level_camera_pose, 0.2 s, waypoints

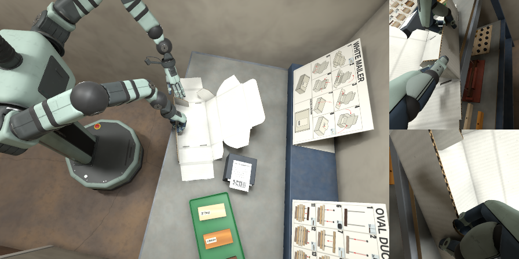R -35 894 375, -14 92 -37, 95 22 21, 0, tips 13 34 103, 18 45 105, 3 43 104, -10 39 101. L -75 895 589, -15 99 -5, -58 -5 82, 23, tips 47 -87 62, 21 -118 84, 4 -128 86, -15 -122 82. Base. Camera 1744, 5 92 38, 100 -5 0
R491724344486592463595522521000t500500500i500500500m500500500r500500500 L481724397485599495442495582023t500500500i500500500m500500500r500500500 B500500500

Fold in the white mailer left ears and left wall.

R491725344486592463595523521000t502528484i498483491m501495497r501496498 L484723392479598495451494587025i502498498m500499500r499500500
